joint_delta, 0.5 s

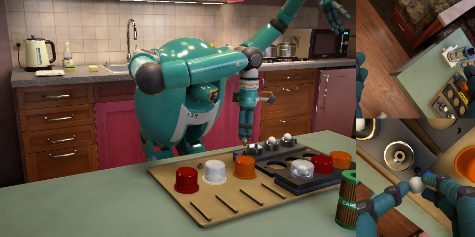R joints 107 49 -61 101 91 -101 119, 497 -76 91, 0 0 -100, 71 -70 0, 14, tips 0 -16 145, 12 15 146, -12 15 147. L joints 91 130 -23 102 -72 94 -26, 397 495 430, 60 19 -78, 65 -68 34, 126, tips 0 75 145, 12 -74 147, -12 -74 147. Torso joints 376. Base. Camera 1233 -755 418, -83 49 -27, 50 86 1

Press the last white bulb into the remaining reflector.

R517432489453482504488486t500509497i500494498m500491497 L501500500499500500499500 B500500500
